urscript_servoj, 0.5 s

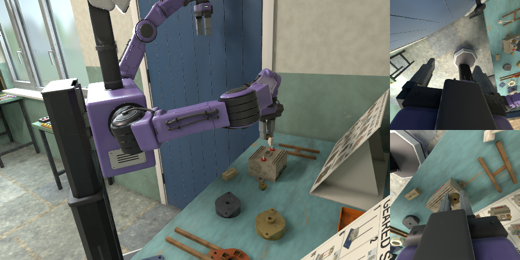R joints 103 29 79 80 -45 -106 -10, 574 -130 123, 0 0 -100, 100 5 0, 24. L joints 153 6 1 35 66 -162 68, 509 300 503, 0 0 -100, 0 -100 0, 94. Torso joints 671. Base. Camera 25 -925 543, 29 88 -37, 94 -34 -8
servoj([1.7912, 0.5115, 1.3837, 1.3888, -0.7831, -1.8542, -0.1781]) # right
rq_move(190) # right
servoj([2.6722, 0.0990, 0.0197, 0.6150, 1.1571, -2.8313, 1.1878]) # left
rq_move(0) # left
set_torso([0.671])
set_base([0.000, 0.000, 0.0000])

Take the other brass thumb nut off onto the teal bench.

servoj([1.9535, 0.3920, 1.1456, 1.3654, -0.6591, -1.6735, 0.9330]) # right
rq_move(254) # right
servoj([2.6767, 0.0984, 0.0180, 0.6241, 1.1415, -2.8127, 1.1715]) # left
set_base([0.000, 0.000, -0.0003])
